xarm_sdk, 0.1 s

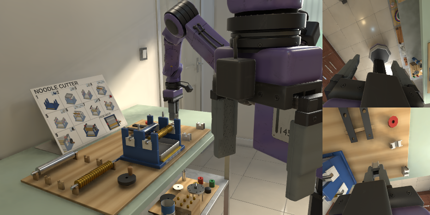R 92 -667 103, -1 -1 -100, -85 -52 1, 19. L 461 158 318, 0 0 -100, 0 -100 0, 94. Base. Camera 673 349 456, -44 -86 -26, -89 46 -4
right.set_servo_cartesian([92.3, -667.4, 102.6, 179.5, -0.2, -58.4])
right.set_gripper_position(170)
left.set_servo_cartesian([461.4, 157.6, 317.5, -180.0, 0.0, 0.1])
left.set_gripper_position(850)
base.move(0.0, 0.0, 0.0)

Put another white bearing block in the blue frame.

right.set_servo_cartesian([146.3, -639.0, 138.5, 179.9, 0.1, -58.4])
right.set_gripper_position(0)
left.set_servo_cartesian([461.2, 157.6, 317.5, -180.0, 0.0, 0.1])
